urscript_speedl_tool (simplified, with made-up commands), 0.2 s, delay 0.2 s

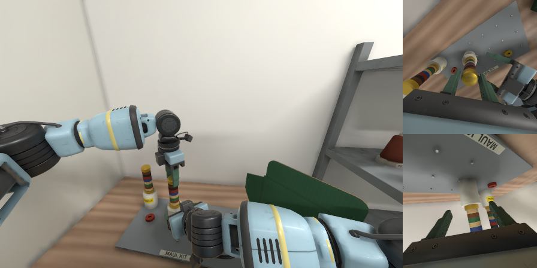R -74 415 348, -42 57 71, -87 -1 -50, 85. L -103 314 395, 1 100 0, 58 0 -82, 42. Base. Camera 522, 0 34 94, 100 0 0

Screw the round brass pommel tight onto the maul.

right: speedl(in_tool([-0.007, 0.000, 0.107, 0.00, 0.00, 0.00]), a=5)
right: rq_move(58)
left: speedl(in_tool([0.000, 0.000, -0.003, 0.00, -0.03, -2.03]), a=5)
left: rq_move(143)
set_base([0.000, 0.000, 0.00])
